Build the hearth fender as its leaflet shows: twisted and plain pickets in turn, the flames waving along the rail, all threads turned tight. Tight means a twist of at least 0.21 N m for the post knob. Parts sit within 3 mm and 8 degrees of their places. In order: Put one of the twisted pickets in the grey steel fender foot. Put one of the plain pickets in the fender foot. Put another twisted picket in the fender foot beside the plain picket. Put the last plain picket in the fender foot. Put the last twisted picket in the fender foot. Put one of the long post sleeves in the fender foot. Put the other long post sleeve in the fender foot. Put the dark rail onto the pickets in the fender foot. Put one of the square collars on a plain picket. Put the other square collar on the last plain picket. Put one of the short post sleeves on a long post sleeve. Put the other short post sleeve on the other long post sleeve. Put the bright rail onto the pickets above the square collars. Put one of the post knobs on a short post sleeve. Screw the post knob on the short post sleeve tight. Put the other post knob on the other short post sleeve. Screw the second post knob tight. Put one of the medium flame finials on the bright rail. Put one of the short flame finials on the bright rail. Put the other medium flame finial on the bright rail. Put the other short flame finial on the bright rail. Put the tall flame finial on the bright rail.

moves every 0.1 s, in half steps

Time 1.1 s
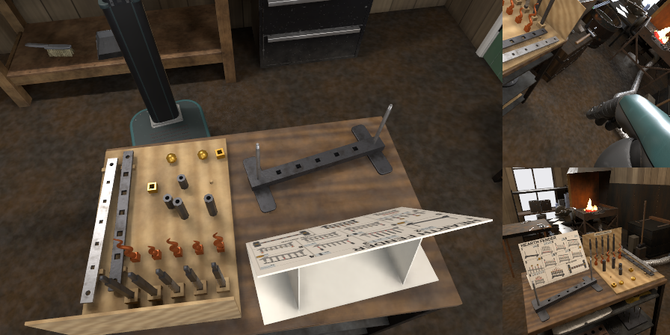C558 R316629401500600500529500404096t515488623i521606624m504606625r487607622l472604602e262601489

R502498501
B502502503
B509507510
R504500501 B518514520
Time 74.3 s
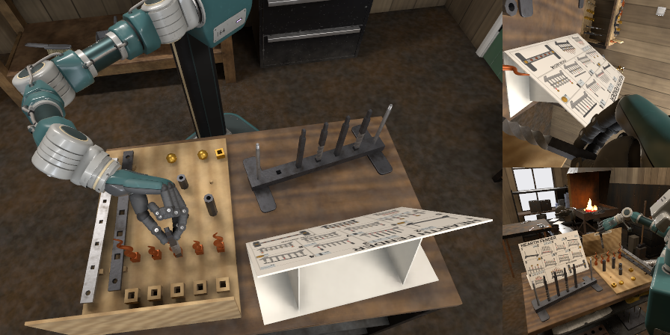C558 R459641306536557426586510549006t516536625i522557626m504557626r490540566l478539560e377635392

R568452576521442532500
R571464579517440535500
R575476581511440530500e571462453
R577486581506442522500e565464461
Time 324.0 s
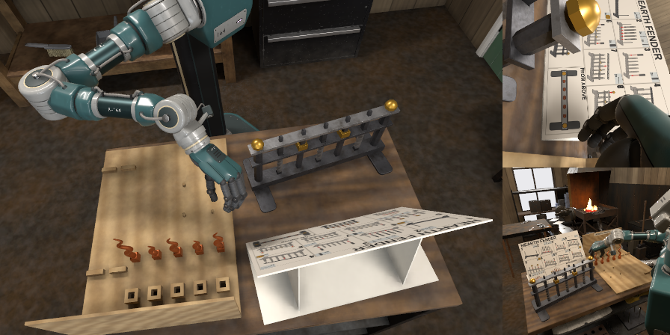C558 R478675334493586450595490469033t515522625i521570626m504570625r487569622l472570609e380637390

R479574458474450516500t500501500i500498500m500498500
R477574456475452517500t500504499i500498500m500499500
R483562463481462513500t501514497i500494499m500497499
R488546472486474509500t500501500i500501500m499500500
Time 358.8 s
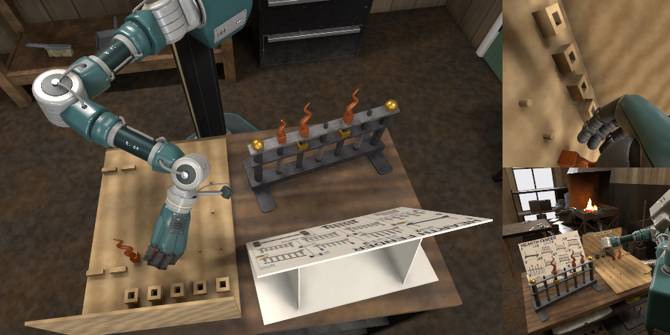C558 R440692313441581493512500401027t515525625i521567625m504568626r487569622l473570610e394630379

R482522502
R477526501
R483520500
R490512503
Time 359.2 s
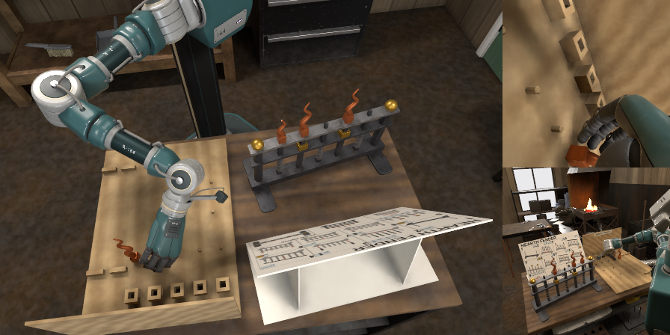C558 R436697312441580493512500401027t515525625i521567625m504568626r487569622l473570610e392632380

hold
hold
hold
Rt500504500i500497500m500497500r500496500l500497500
Rt500506500i500495500m500495500r500494500l500495500
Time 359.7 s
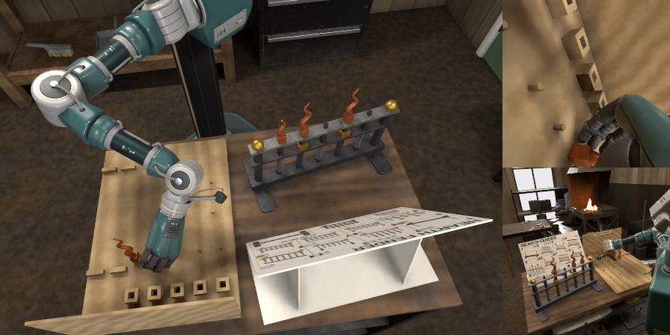C558 R436698313441580493512499401025t515527625i521567625m504567626r487567622l473569610e392632380

Rt500506500m500495500
Rt500505500i500494500m500494500r500494500l500495500
Rt500505500i500494500m500494500r500494500l500494500
Rt500501500i500494500m500494500r500494500l500494500
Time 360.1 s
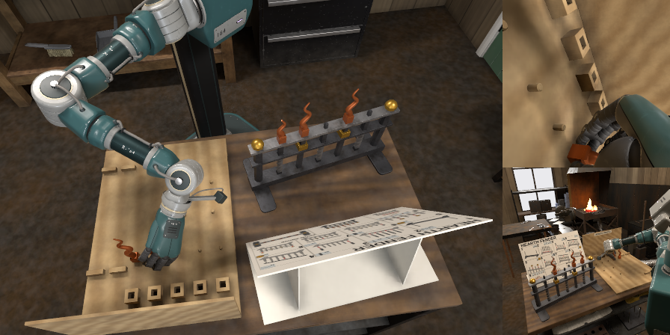C558 R436698313441581492512499401015t515531625i521562626m504561626r487559622l472562610e392632380

Rt500503499i500498499m500498499r501495500l500494500
Rt501510497i500495498m500498498
Rt501518494i500493497m500497497
Rt502521493i500490497m500495498
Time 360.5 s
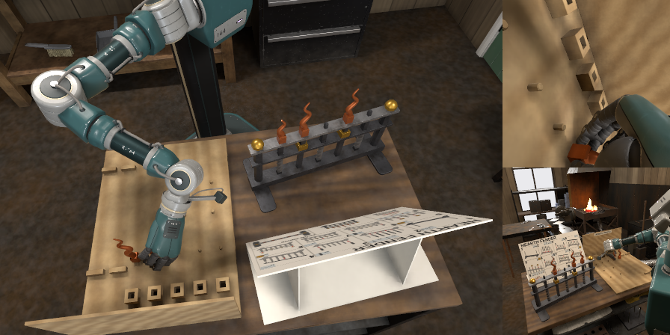C558 R436698313441580493512499401013t515533624i521562626m504562625r488555622l472557610e392632380

R500496503t501519493
R500478503t501516495m500494498
R505454504t501514496i500490497
R519430511t500511496i500491497
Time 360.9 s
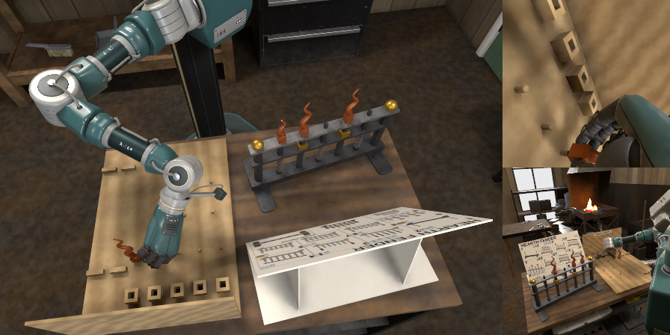C558 R436692313441581493512500401013t515534624i521562626m504562626r488555622l472557610e391632381

R539418521501498498500t501513496
R558416529502496494500t501515495i499490497
R569420535504496491500t501518494
R575424540507494487500i499489496m500493497
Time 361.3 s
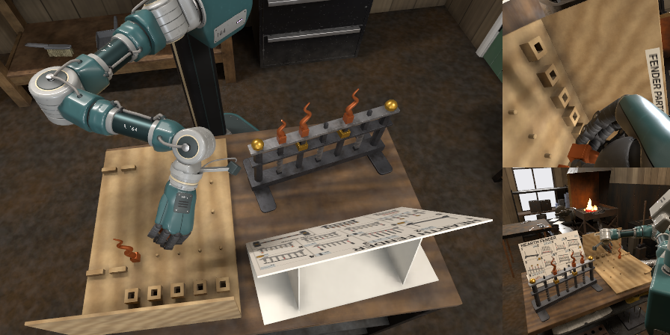C558 R449675319446584493514501401013t515534624i521562626m504561626r488555622l472557610e394629379

R579428540507492483500
R581432541510492480500
R581436541510492480500
R584438541511488478500e533466489
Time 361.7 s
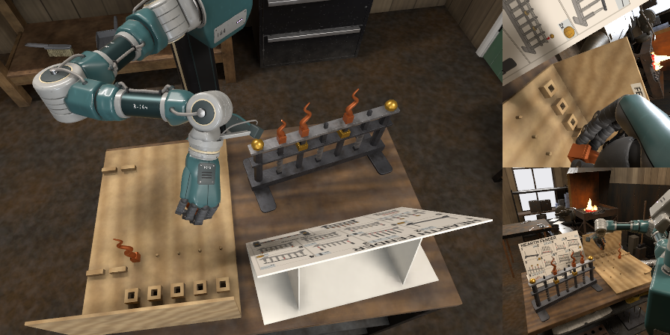C558 R467662327459591496521505402013t515534624i521561625m504561626r488555622l472557610e401623376

R584440544511486478500
R584440544510488480500
R586444545508488481500
R587444543507488483500
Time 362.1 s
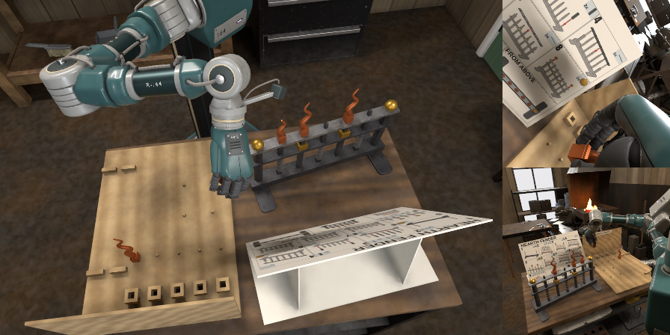C558 R486650336473596499531508405013t515534624i521561625m504561626r488555622l472557610e409616374

R588446546508488486500e552464493
R589448547504490491500e561458495
R588448549502492494500
R590450550501494498500
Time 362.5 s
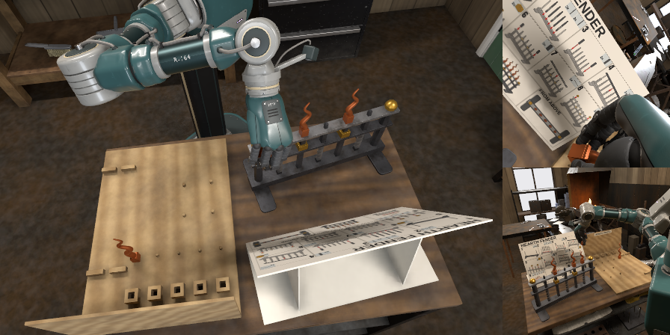C558 R505639345479598500538508408013t515534624i521561625m504561626r488555622l472557610e422608372

R591454551499494502500
R593456552495496506500e598454512
R592458554495498511500e605450522
R592458557492500514500
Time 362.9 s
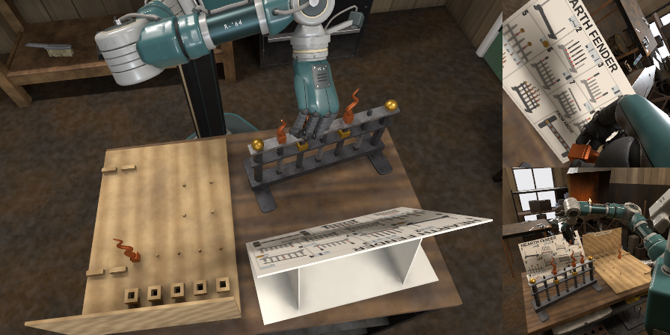C558 R525630355473596497540508409013t515534624i521561625m504561626r488555622l472557610e443598375

R593462560488502516500
R595470564487502518500e619450561
R594476565486502519500e619444581
R592482567484504518500e620458590
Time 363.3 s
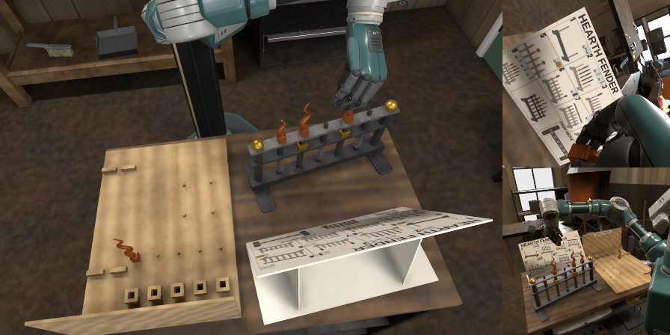C558 R544624368460591489537505407013t515534624i521561625m504561626r488555622l472557610e468587387

R592494567484504518500e621488588
R588514566487502518500e616514582
R580534563488502516500e604540568
R563556556489500512500e589564540
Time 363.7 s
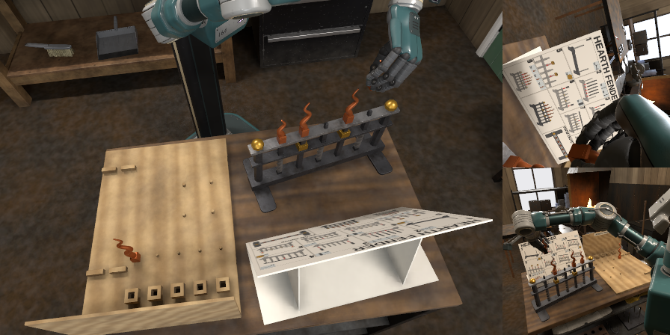C558 R562628381449584482534501406013t515534624i521561625m504561626r488555622l472557610e493589405

R549576545490500510500e570584516
R530590529493500507500e551588498
R518594520496498505500e535580489
R507578510
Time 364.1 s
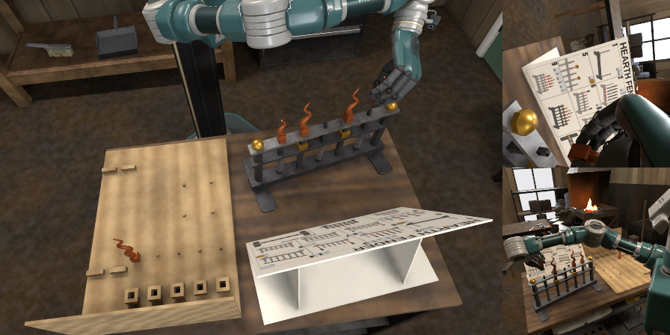C558 R568646386445580478535499406013t515534624i521561625m504561626r488555622l472557610e504606405

R501556506
R498528503
hold
hold
hold
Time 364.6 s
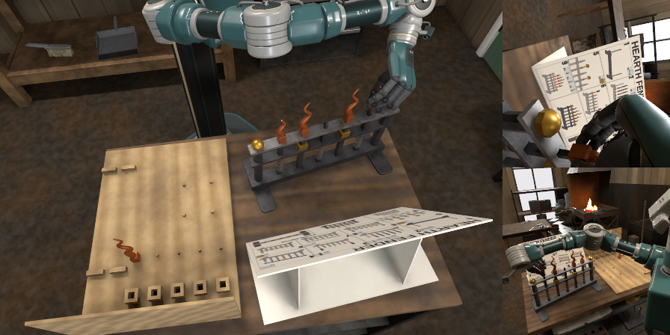C558 R569652387445580478536499407013t515534624i521561625m504561626r488555622l472557610e504610404

hold
R496500502500496500500
R493502503500492500500
R495502504
R498502503
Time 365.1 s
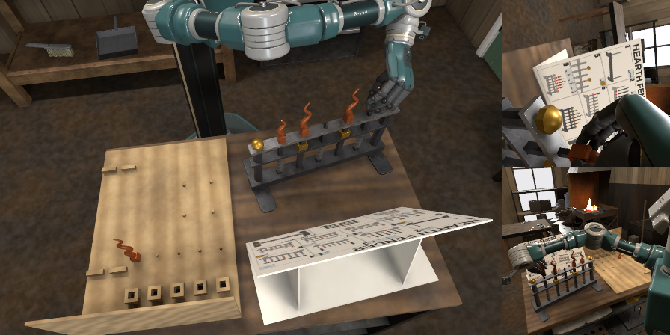C558 R568652387446580476539499408013t515534624i521561625m504561626r488555622l472557610e503610402

R500510503
R500514503t500517494m501493497
R499510502
hold
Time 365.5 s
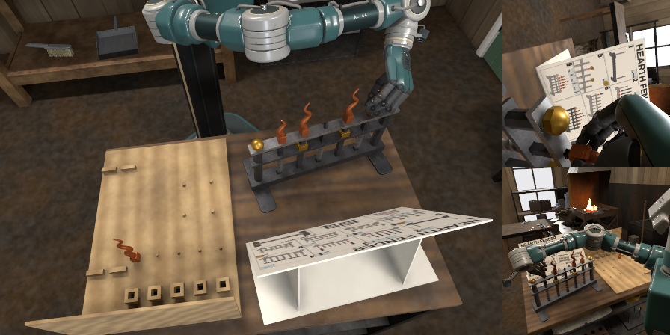C558 R568655387445580476539499408013t515534624i521561625m504561626r488555622l472557610e503611402

hold
hold
R498508503497500500500
R499518502496502499500
R500514503
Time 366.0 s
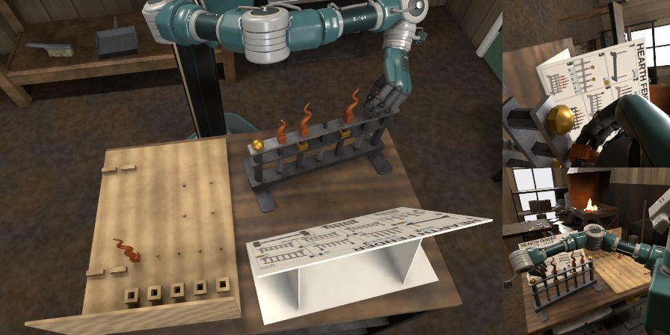C558 R568657387445580475538497408013t515533624i521561625m504561626r488555622l472557610e504612401

R500504503
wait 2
R500500503t500509498i500495499m500496499
R504494505t501500500i500500501m500499500
R513478509t500499500i500501500m500501500r500501500l500501500
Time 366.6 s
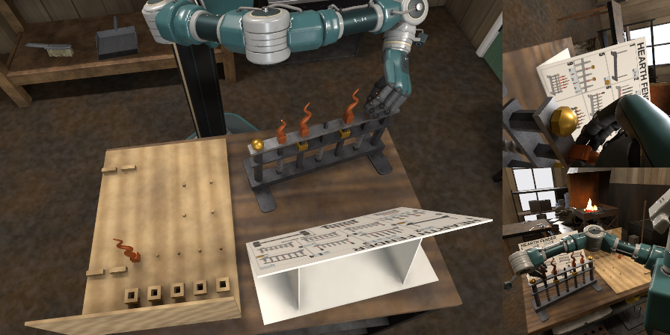C558 R568657387445580475538497408014t515532625i521562626m504562626r488555622l472557610e504612402

R525460513t500499500i500502500m500502500r500502500l500502500
R534438515500498500500t500499499i500502499m500503499r500503500l500503500
R536426511499494502500t500497500i500503500m500504500r500503500l500504500
R522424496497490500500t500494500i500505500m500505500r500508500l500510500
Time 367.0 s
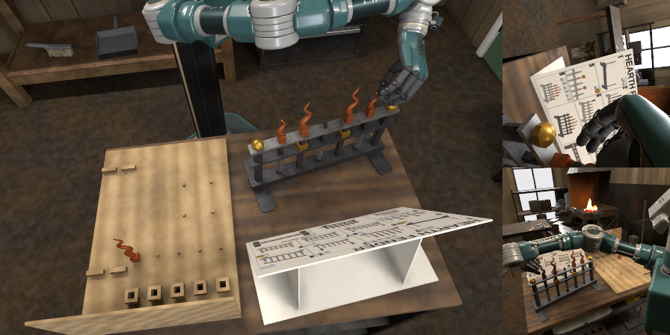C558 R575645389445580474540497408019t515531624i521564625m504564625r488558622l472560610e509609411

R504434481498488499500i500504500r500508499l500510500
R478444459500486500500r500509500
R457454444500484500500l500504500
R436468434497482500500
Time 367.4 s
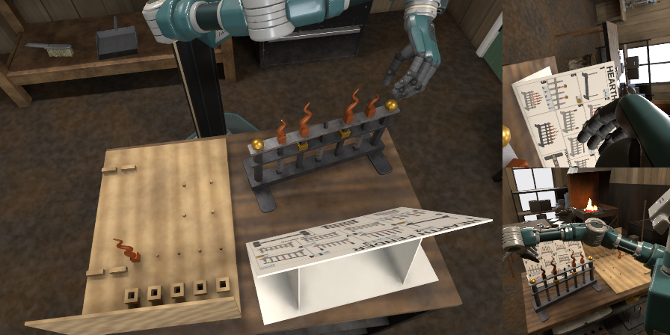C558 R572633381448579468549497413027t515526624i521568625m504568626r488568622l472570610e503602406

R423480432497480500500e404474411
R414494435499478502500e396482412
R410502440499476502500e391492419
R409510444499476502500e388504426
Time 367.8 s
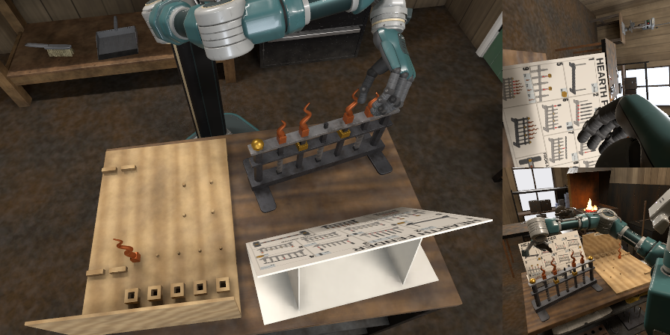C558 R555631366453578459562496422027t515526624i521568625m504568626r488569622l472571610e481598387

R407514448499476502500e385510434
R406520452500476503500e381518443
R407522455499476502500e381524453
R406526456499476502500e375532461
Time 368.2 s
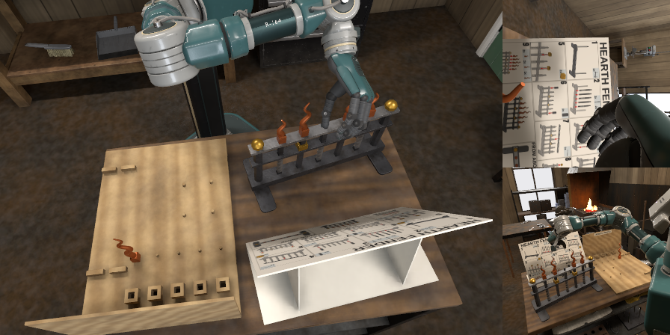C558 R535635355460577451575497434027t515526624i521568625m504568626r488569622l472571610e455601375

R404528458499474502500e371538471
R405530461499474502500e368544481
R403532464499474502500e369548494
R403534467499474502500e365552506
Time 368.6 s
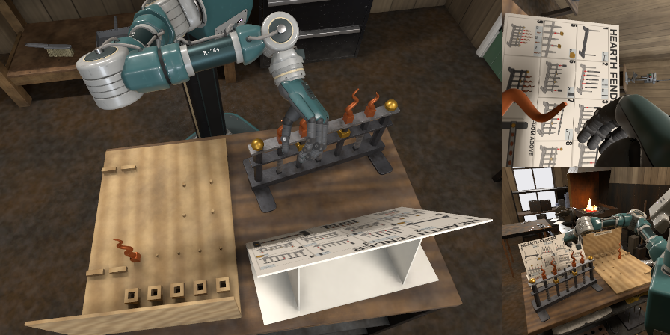C558 R515642346470577443587497450027t515526624i521568625m504568626r488569622l472571610e427610371

R403536467499474502500
R403538470499474502500
R402542471499474502500
R404542472499476502500
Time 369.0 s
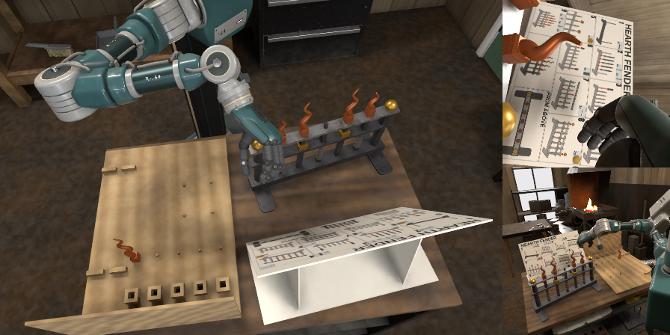C558 R495651338481576438595498468027t515526624i521568625m504568626r488569622l472571610e399623377

R404542472499476502500
R403542474499476502500
R402544476499476502500
R403546477499478502500
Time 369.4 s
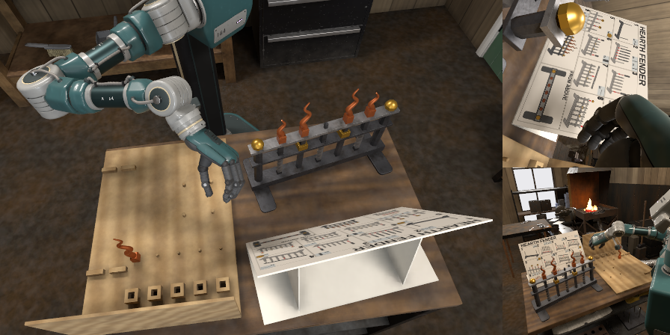C558 R474660332491575435599499486027t515526624i521568625m504568626r488569622l472571610e378636391

R404546475499478502500e436552577
R405548478499478502500
R405548478499478502500
R405550478499480502500
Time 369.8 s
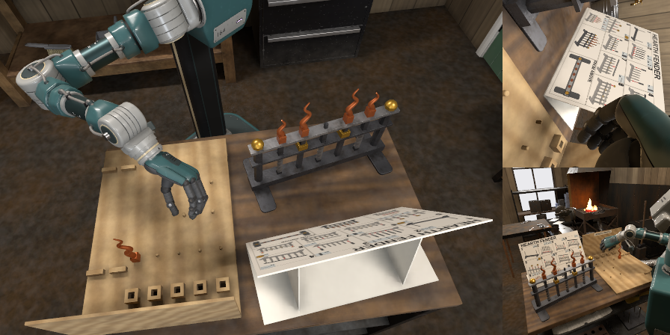C558 R454671327501575434600500502027t515526624i521568625m504568626r488569622l472571610e367646407

R406550479499482502500
R408552478499488502500e484532543
R410554477499494502500
R416554476
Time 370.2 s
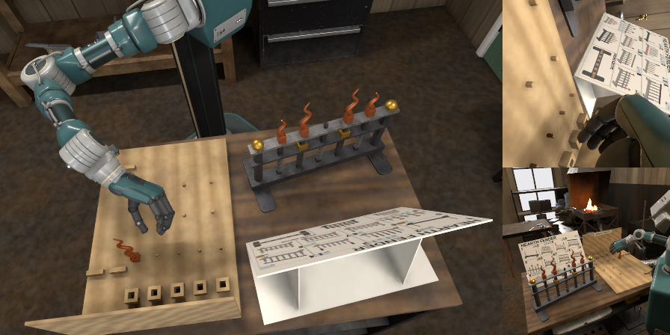C558 R434682322507575434599500511027t515526624i521568625m504568626r488569622l472571610e363652417

R423554476
R444548479
R464538481
R484520491
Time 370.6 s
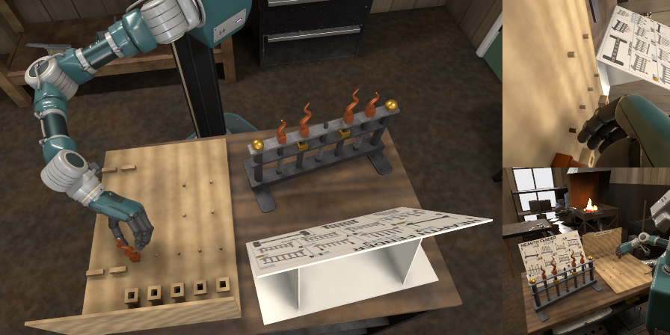C558 R421692318507575434599501511027t515526624i521568625m504568626r488569622l472571610e362655419

hold
R500498503
hold
R501502498
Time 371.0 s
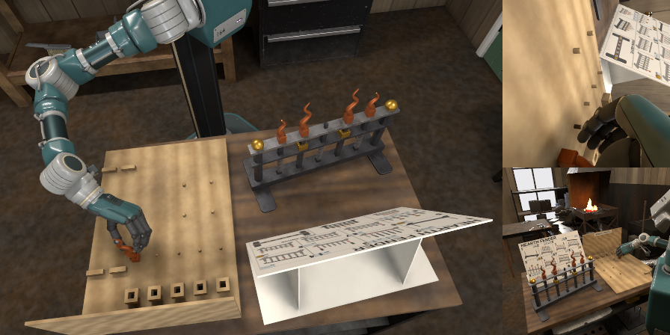C558 R421693317507575434599501511027t515526624i521568625m504568626r488569622l472571610e362655419

R504512488
R505522479
R506524477500500500500
R505520484
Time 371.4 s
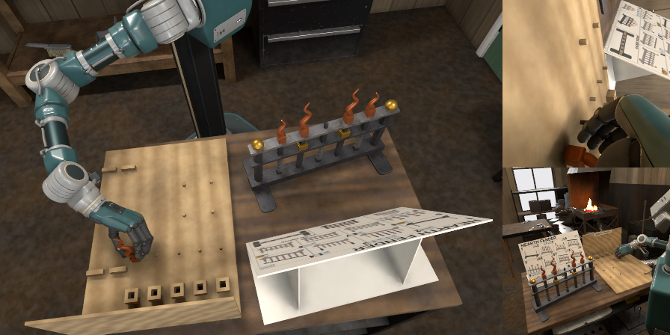C558 R421697314507575434599501511027t515526624i521568625m504568626r488569622l472571610e364655416

R501510491
hold
hold
hold
Rt500506500i500495500m500494500r500494500l500495499
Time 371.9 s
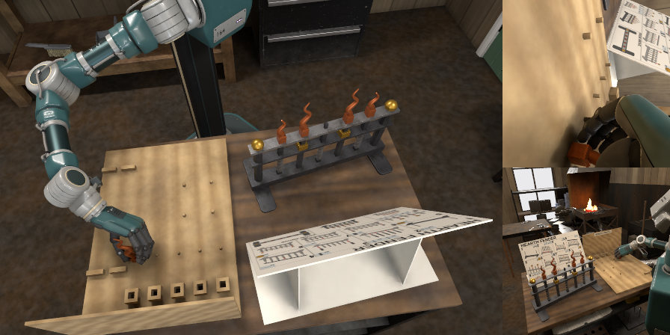C558 R421699312506575434599501511027t515526624i521568625m504568626r488569622l472570610e365654414

hold
Ri500494500m500494500r500494499l500495500
Rt500505500i500494500m500494499r500494499l500495500
Rt500504500i500494500m500498499r500494500l500495500
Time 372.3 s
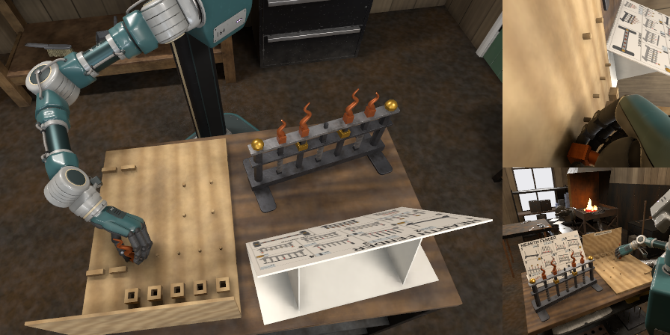C558 R421699312507575434599501511016t515531625i521562626m504562626r488561621l472564609e365654414

Rt500499500i500494500l500495500
Rt501507498i500496499m500497499r500496500l500495500
Rt501514495i500493497m500495498
Rt502521493i500491496m500494498
